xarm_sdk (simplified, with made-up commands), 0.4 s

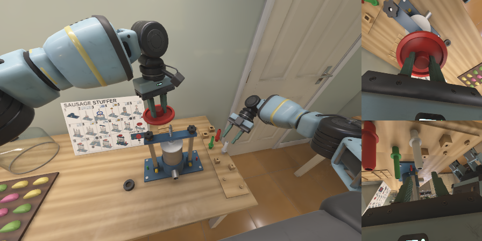R 533 -344 896, -30 64 -70, -90 -43 0, 44. L 526 -14 1118, 0 1 -100, -49 87 1, 31. Base. Head -12 40. Camera 178 -18 1363, 75 -16 -64, -21 -98 0
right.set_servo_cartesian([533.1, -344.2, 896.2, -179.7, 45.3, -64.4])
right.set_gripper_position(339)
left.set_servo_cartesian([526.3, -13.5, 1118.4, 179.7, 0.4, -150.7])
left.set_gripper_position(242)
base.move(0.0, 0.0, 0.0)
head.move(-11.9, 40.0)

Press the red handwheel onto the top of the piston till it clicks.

right.set_servo_cartesian([533.3, -344.0, 896.5, -179.8, 45.1, -64.3])
left.set_servo_cartesian([509.1, -48.3, 1090.5, 180.1, 0.0, -150.3])
left.set_gripper_position(0)
base.move(0.0, 0.1, 0.0)
head.move(-12.0, 39.9)
